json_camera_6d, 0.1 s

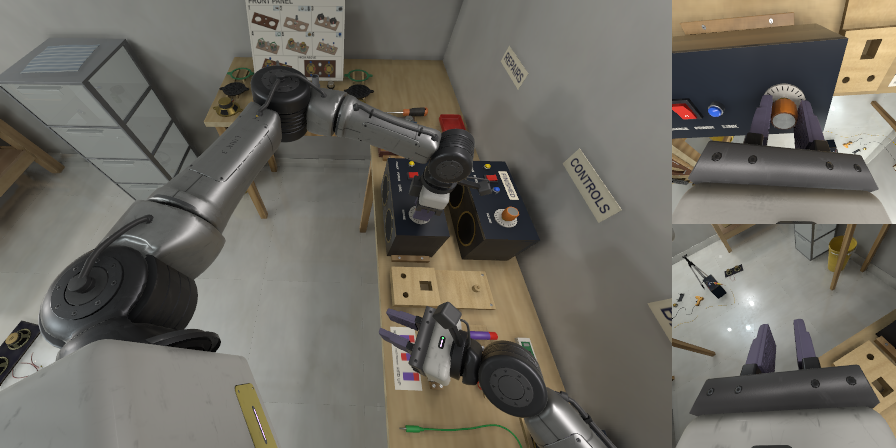R 99 182 432, -81 -14 58, 46 -77 45, 26. L 214 -36 598, 0 51 86, -28 82 -49, 29. Base. Camera 652, 0 -51 -86
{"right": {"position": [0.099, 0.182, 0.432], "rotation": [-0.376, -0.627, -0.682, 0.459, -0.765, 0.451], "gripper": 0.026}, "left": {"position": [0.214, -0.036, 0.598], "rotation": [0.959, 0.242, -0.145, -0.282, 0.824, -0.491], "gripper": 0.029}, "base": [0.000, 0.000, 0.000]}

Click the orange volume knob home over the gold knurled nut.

{"right": {"position": [0.099, 0.182, 0.433], "rotation": [-0.376, -0.627, -0.682, 0.458, -0.766, 0.451], "gripper": 0.026}, "left": {"position": [0.213, -0.037, 0.596], "rotation": [0.959, 0.242, -0.145, -0.282, 0.824, -0.491], "gripper": 0.044}, "base": [0.000, 0.000, 0.000]}
